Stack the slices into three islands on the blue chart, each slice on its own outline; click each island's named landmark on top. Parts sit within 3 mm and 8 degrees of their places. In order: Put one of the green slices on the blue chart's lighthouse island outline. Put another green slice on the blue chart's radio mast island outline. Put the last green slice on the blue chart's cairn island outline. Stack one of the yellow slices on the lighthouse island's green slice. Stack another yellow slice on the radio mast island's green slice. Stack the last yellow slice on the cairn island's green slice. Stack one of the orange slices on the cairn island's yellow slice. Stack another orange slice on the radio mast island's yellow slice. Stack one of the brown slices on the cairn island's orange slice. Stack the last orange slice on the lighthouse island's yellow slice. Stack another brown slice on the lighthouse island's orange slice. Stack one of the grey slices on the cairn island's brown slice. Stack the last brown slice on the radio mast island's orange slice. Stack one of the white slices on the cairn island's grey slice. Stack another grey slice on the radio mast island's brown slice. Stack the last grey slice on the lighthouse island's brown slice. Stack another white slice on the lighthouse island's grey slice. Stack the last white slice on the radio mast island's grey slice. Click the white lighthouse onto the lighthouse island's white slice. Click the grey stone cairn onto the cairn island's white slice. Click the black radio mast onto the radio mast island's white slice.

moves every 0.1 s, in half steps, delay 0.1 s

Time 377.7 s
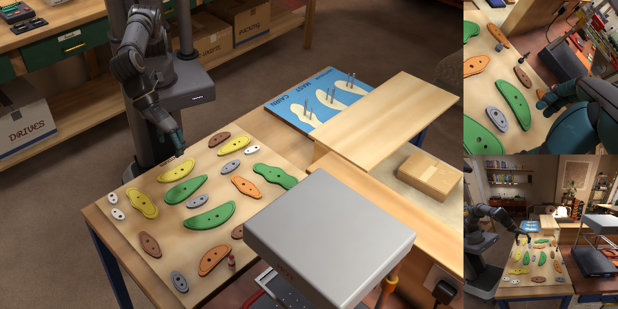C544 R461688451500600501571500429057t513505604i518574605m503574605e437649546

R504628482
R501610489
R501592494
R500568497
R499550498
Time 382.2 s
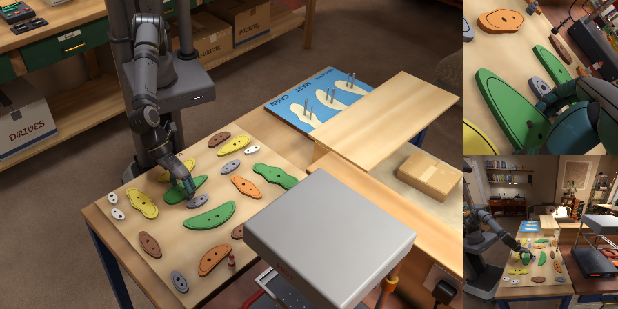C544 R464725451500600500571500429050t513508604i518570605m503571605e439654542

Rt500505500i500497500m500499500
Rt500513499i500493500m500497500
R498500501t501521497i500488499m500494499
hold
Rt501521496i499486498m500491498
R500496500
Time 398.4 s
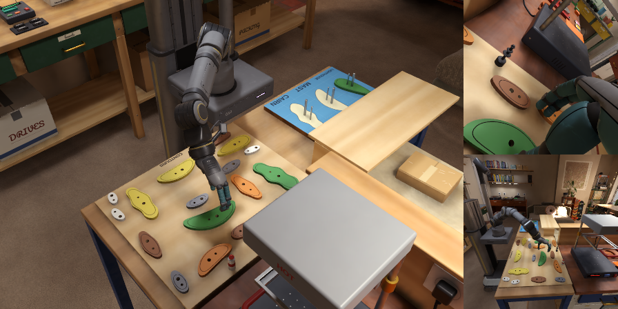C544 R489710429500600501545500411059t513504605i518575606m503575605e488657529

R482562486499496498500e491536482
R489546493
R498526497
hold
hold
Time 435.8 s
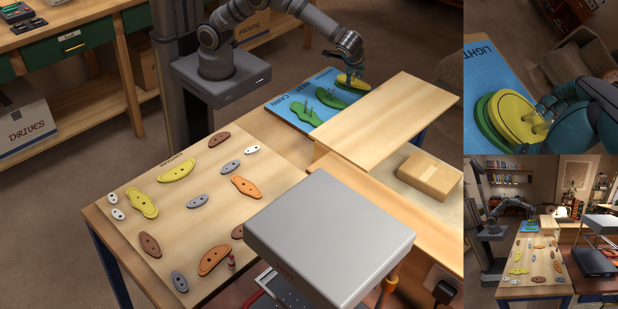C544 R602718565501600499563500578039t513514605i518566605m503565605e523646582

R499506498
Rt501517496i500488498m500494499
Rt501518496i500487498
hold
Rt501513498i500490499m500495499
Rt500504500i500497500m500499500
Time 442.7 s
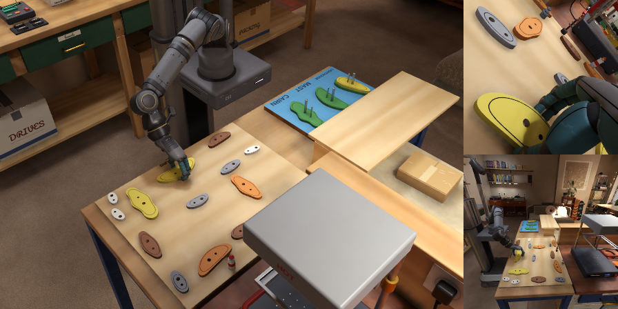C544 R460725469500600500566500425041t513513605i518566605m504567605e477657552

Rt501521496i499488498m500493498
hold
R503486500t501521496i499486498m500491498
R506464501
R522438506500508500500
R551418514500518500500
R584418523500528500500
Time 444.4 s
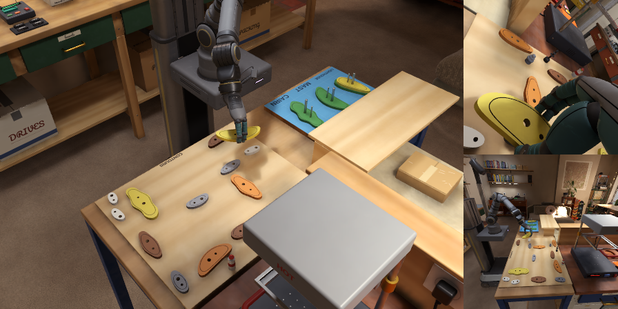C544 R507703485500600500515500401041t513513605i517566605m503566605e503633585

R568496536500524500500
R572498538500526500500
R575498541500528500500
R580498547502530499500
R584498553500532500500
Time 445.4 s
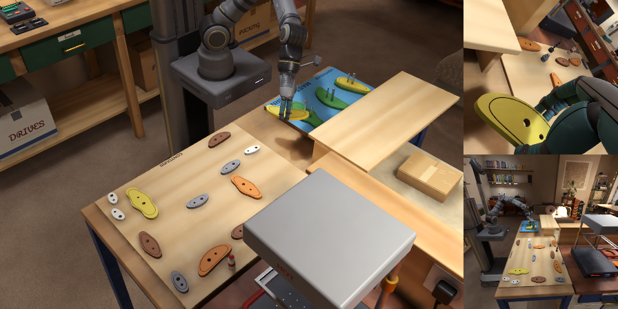C544 R544703509500600500467500406041t513513605i517566605m503566605e531646610

R611500601502550499500
R609500605502550499500
R602500606502548499500
R593500600502546499500
R578502591503540500500
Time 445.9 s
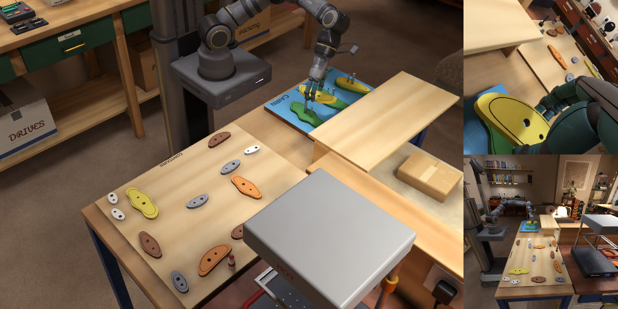C544 R567703531500600499435499424041t513513605i517566605m503566605e540659619

R566504578503534500500
R553506565503528500500
R538508549502522499500
R526510533502516499500
R513512520502510499500
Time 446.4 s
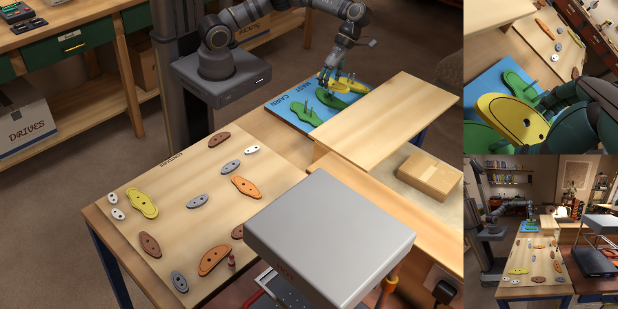C544 R579704545500600499421500439041t513513605i517566605m503566605e543665619

R507508509
hold
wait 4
R498498497
R496498495
hold
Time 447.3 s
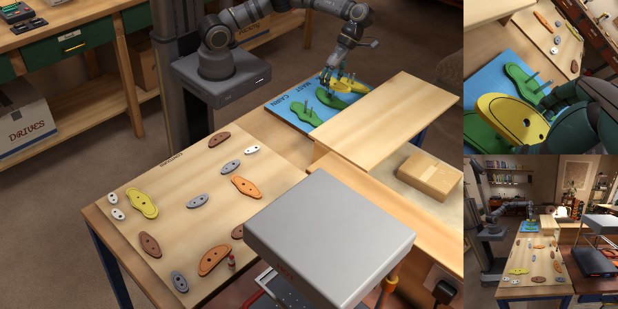C544 R580705547500600500420500440041t513513605i517566605m503566605e543665619

hold
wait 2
R499500498
R499504498
R499510498500498500500
R499512498
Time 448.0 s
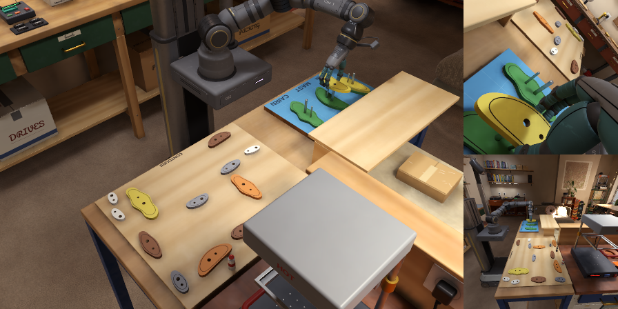C544 R580705546500600500420500440041t513513605i517566605m503566605e543665619

R497514500
R497514500e505512506
R499514498
R499512498
R499510498
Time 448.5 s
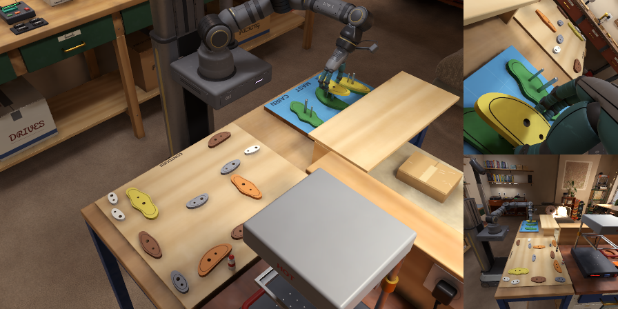C544 R580709546500600500420500440041t513513605i517566605m503566605e544667620

hold
hold
hold
R498500497
R498510497
R498524497
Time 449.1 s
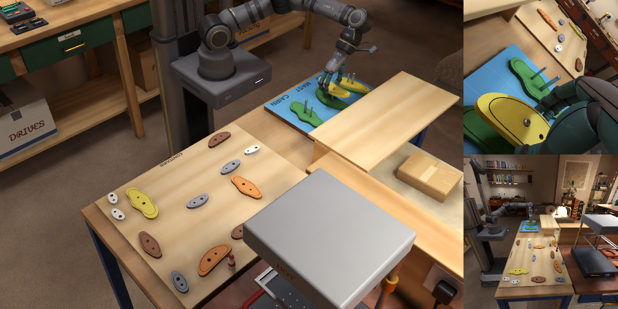C544 R580710546500600500420500440041t513513605i517566605m503566605e544668620

R499540498
R499548498
R499542498
R499530498
R499516498
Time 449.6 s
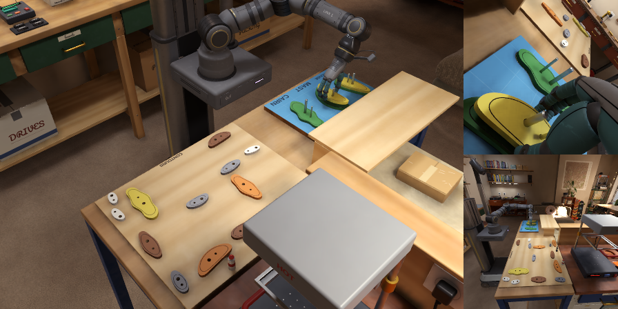C544 R580718546500600500420500440041t513512605i517565605m503566605e544670621

Rt501520496i500488498m500493499
hold
hold
Rt500515497i500491498m500494499
Rt500505500i500497500m500498500
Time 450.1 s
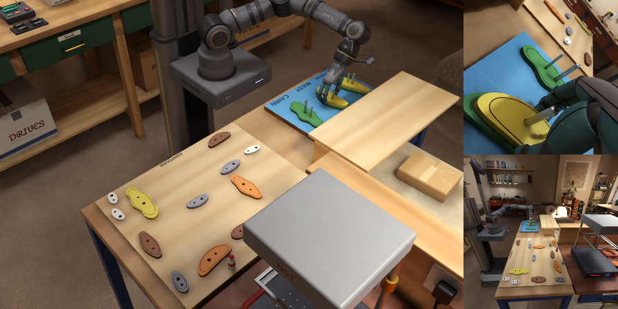C544 R580720546500600500420500440041t512512605i518565605m503566605e545671621

Rt500499500i500501500m500501500
Rt500499500i500501500
Rt500499500i500502500m500502500
Rt500498500i500502500m500503500
Ri500503500
hold
R499496498t501497500i500503500m500502500
R499484498t501496500i500503500m500504500
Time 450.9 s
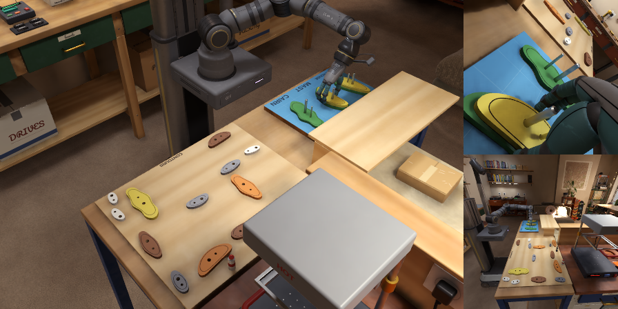C544 R580720546500600500420500440049t512508605i518570605m503570606e545671621

R499468498t500497500i500503500
R499446498
R498434497t500498500i500503500m500502500
R498432497i500502500
R499442498
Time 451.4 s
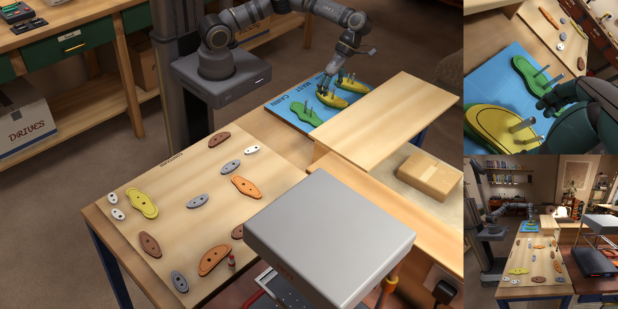C544 R580709546500600500420500439057t513504605i518575605m503574605e543667620

R499456498
R499470498
hold
hold
R499498498
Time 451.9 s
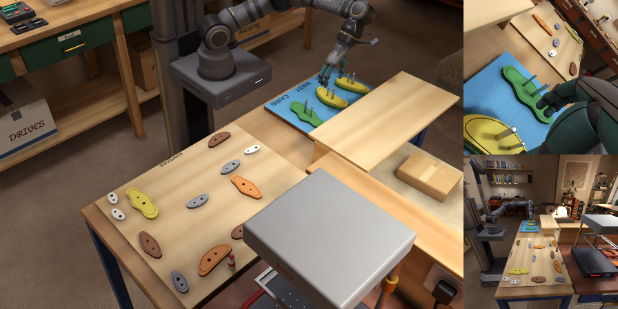C544 R580703546500600500420500440058t513504605i518575605m503574605e543664619

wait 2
B501497500
B502490500
B504479500
B506468500
B509458500
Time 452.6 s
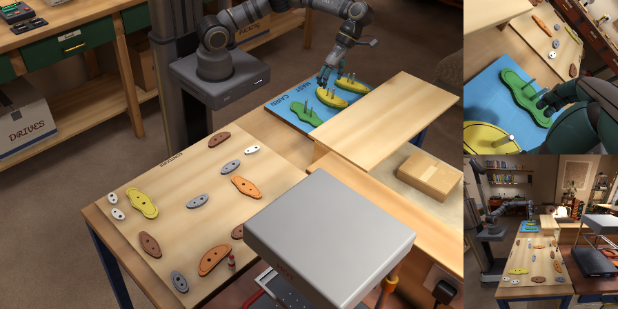C544 R576703542500600500420500440058t513504605i518575605m503574605e538664612

B510449500
B512442500
B512437500
B513434500
B514432499
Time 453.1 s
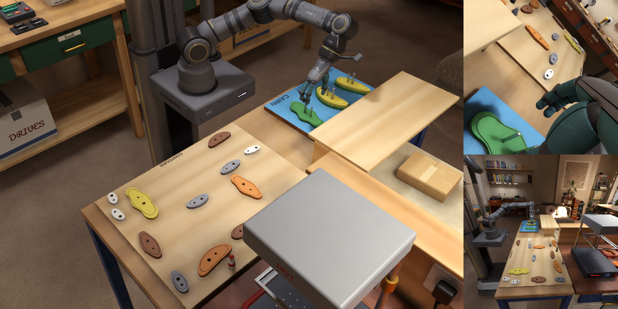C544 R558703518500600500420500440058t513504605i518575605m503574605e519664588

B514432499
B513434500
B512439500
B511445500
B510453500
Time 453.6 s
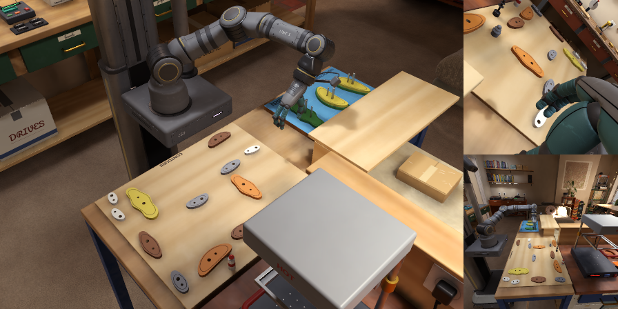C544 R538703493500600500420500440058t513504605i518575605m503574605e502664566

B508462500
B506472500
B503483500
hold
hold
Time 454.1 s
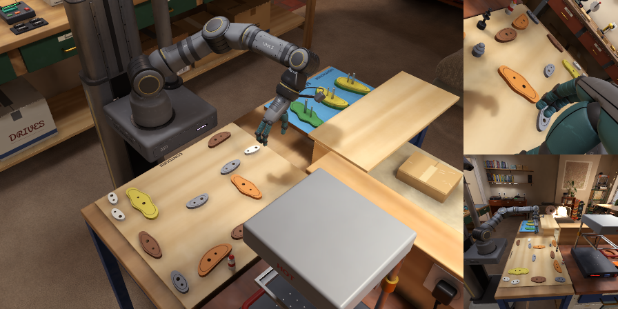C544 R527703478500600500420500440058t513504605i518575605m503574605e490664551

hold
hold
hold
R481500492
R459500483
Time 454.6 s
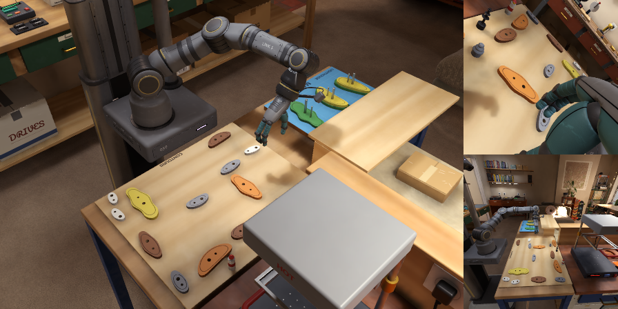C544 R527703478500600500420500440058t513504605i518575605m503574605e490664551

R423498466500502500500
R390498453
R366498445500504500500
R355500440e478470514
R351500438500504500500
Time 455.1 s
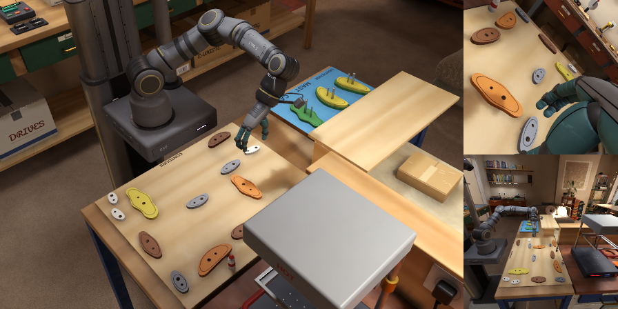C544 R507703471501600500419501441058t513504605i518575605m503574605e486658556

R350500437
R347500436498504501500
R347502436500504503500
R348506438500504503500
R351512438
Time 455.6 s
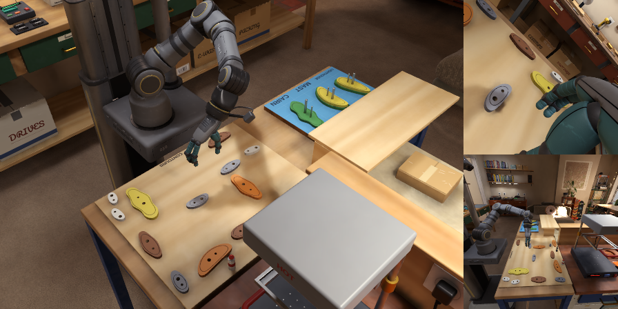C544 R475703458500600500418501443058t513504605i518575605m503575605e482651551

R354522439498504501500
R361534441
R377546449
R398554457500502500500
R427560468
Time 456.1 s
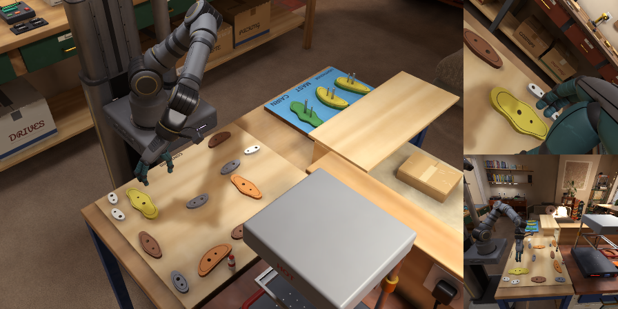C544 R445710446500600501417500445058t513504605i518575605m503575605e479646536

R453560478
R473552488
R488538494
R495522496
hold
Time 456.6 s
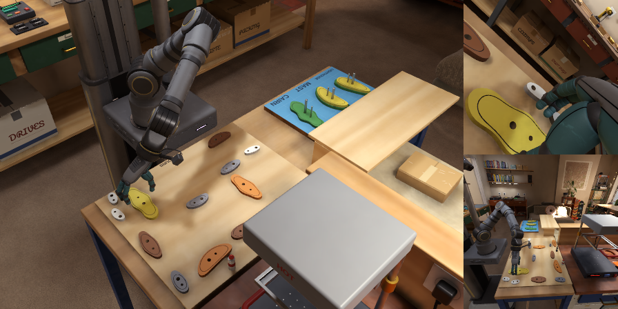C544 R437720442500600501416501445058t513504605i518575605m503575605e479647530

hold
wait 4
R503500500
hold
hold
hold
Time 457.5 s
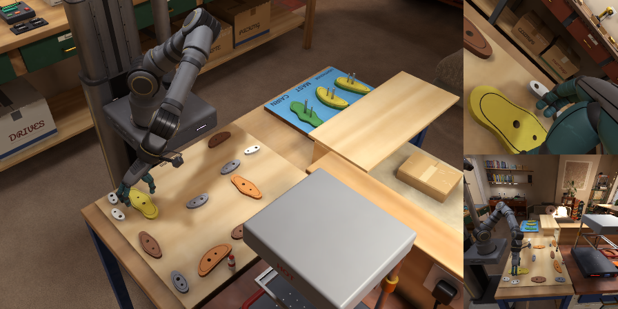C544 R437722443500600500416500445058t513504605i518575605m503575605e479647529

hold
R499508498
R499518498
R499518498
R499512498t500502500i500498500m500497500
R499506498t500504500i500495500m500495500
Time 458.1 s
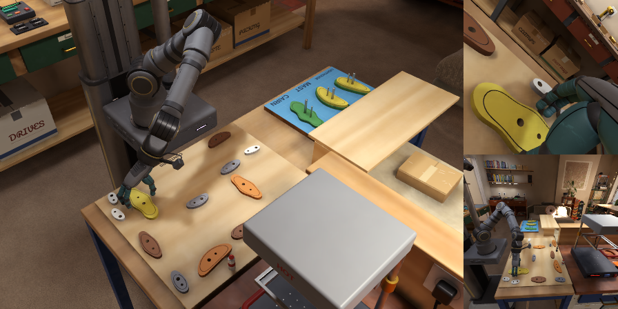C544 R437724442500600500416500445058t513504605i518575605m503575605e479648528

hold
Rt500504500i500495500m500495500
Rt500504500i500496500
Rt500499500i499500500m500499500
Rt500507500i500496500m500498500
Rt501515499i500491499m501495499
R500496500t501521497i500487498m501493498
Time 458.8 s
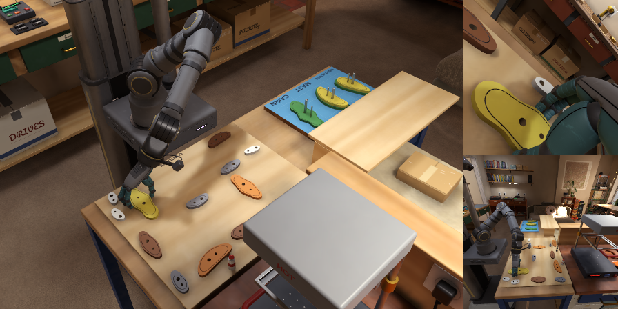C544 R437725442500600500416500445048t513508605i518569606m503569606e479648528

R502476499
R504448499498498501500t501521496i499486498m500492498
R524410499498486501500
R548386500500474500500m500492499
R582382502500454500500
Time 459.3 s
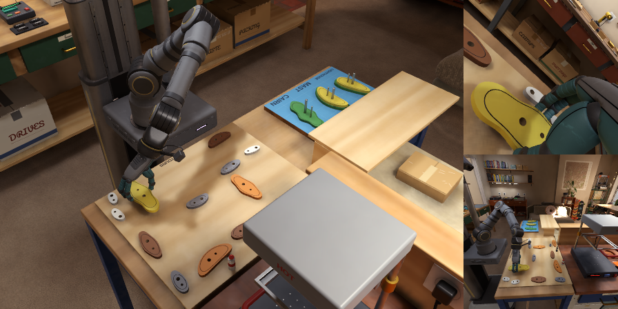C544 R439715442500600500419500442046t513510604i518568605m503568605e478646531

R611394505500440500500t501520497
R634416513500426500500t501518498i500488499m500493499
R647436517500420500500t501517498i500489499m500494499
R654454525502416499500t501515498i500490499
R656464531500414500500t501514498m500495499
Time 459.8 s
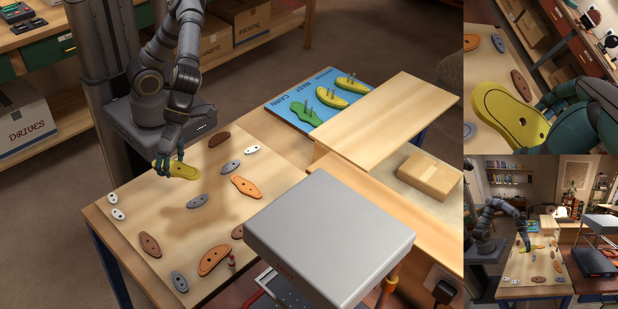C544 R465695444500600499456499410046t513509605i518568605m503568605e469638546

R654474542502412499500i499491499
R654480552500412500500
R652488562502412499500t501516498i499490499m501494499
R648492570502412499500t501517498i500489499
R643496579502412499500t501518498
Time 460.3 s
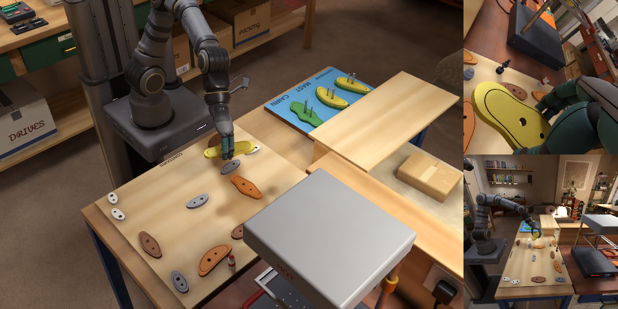C544 R502690456499600500526500404046t513509604i518568605m503568605e454631548

R635496585502412499500
R623498590500416497500m500494499
R608498591500422497500t501517498
R594500589500428497500
R587502589502432499500
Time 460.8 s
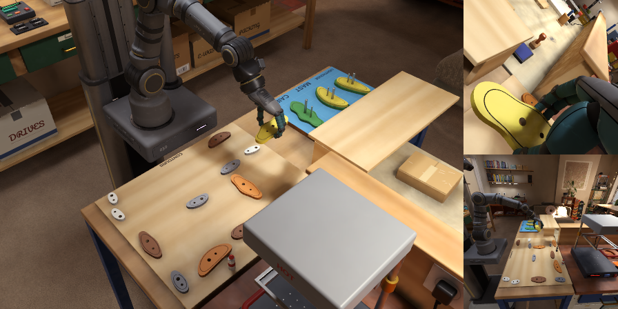C544 R528689475499600499577500436046t513509604i518568605m503568605e448628541

R581504591502434499500
R578506597502432499500
R575510606502428499500t501516499
R575514616502424499500i499490499
R571520624502422499500t502516498e547518509
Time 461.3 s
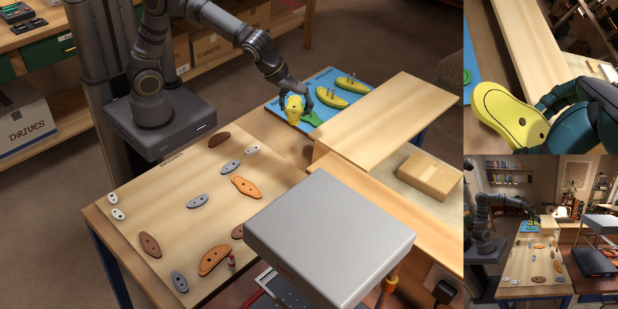C544 R545690497500600499599500484046t513509605i518568605m503568605e454630540

R566528628503422500500t502518497i499488498
R556536618503430500500t502521497i499487498m500493499
R546542601502438499500
R532546577502454499500t501519497
R522548554502466499500i500488498
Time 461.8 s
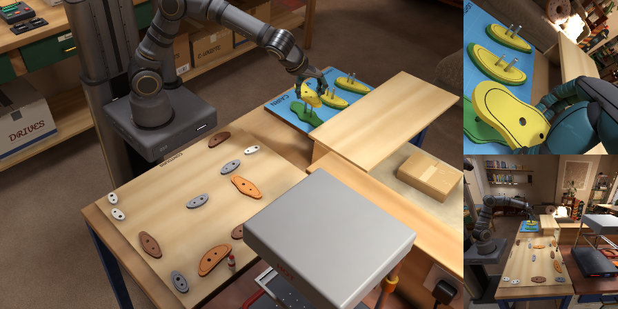C544 R558698521500600499594500534046t513509605i517568605m503567605e464635542

R513544533503480500500t501518498m500494499
R505536516t500517498i500489499
R501522507500496500500t500516498i500490499
Rm501495499
hold
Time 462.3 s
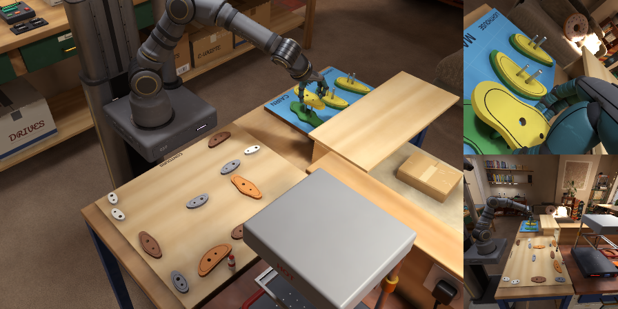C544 R559705526500600500591500542046t513509605i518568605m503567606e468637542

hold
hold
R498500497
R498504497
R498508497
R499512498
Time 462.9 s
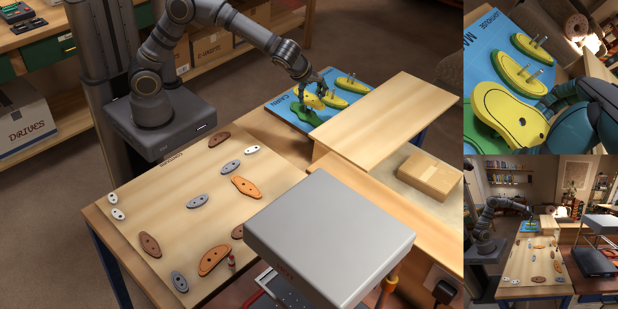C544 R559706526500600500591500542046t513509605i518568605m504568606e468637542

R499514498
R499514498
R499512498
R500510497
R500508497
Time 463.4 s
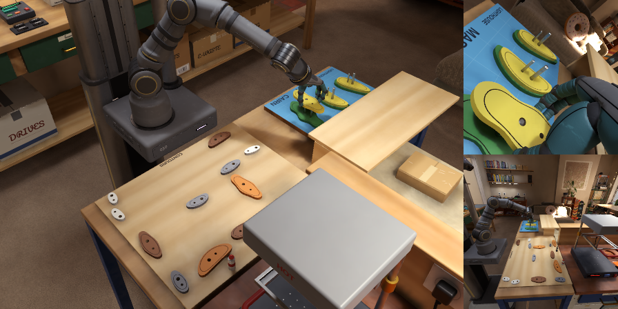C544 R559709526500600500591500542046t513509605i518568605m504568606e469637542

hold
R499500498502500499500
hold
Rt502517498i499489499m500494499
R499502498
